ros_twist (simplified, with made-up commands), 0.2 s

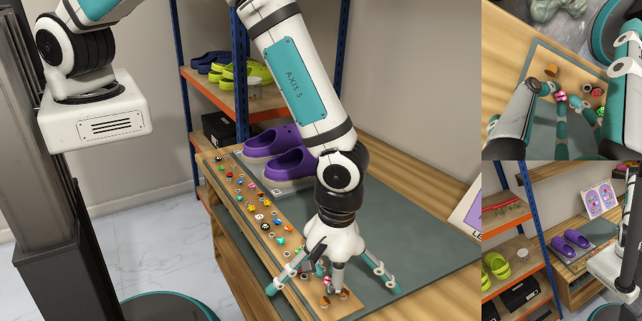R 393 -431 31, 0 0 -100, 43 90 0, 27, tips 0 -21 147, 111 -36 131, 12 17 146, -13 17 146, -112 -36 129. Base. Camera 84 -767 541, 34 80 -49, 91 -41 -5

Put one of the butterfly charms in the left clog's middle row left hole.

twist: {linear: {x: 0.000, y: 0.000, z: 0.000}, angular: {x: 0.00, y: 0.00, z: 0.00}}
gripper: {position: 0.021}
thumb: {thumb_x: 0.000, thumb_y: 0.025, thumb_z: 0.002}
index: {index_x: 0.000, index_y: 0.000, index_z: 0.000}
middle: {middle_x: -0.011, middle_y: -0.017, middle_z: 0.004}
ring: {ring_x: 0.016, ring_y: -0.016, ring_z: 0.004}
little: {little_x: 0.000, little_y: 0.000, little_z: 0.000}
cmd_vel: {linear: {x: 0.000, y: 0.000}, angular: {z: 0.00}}
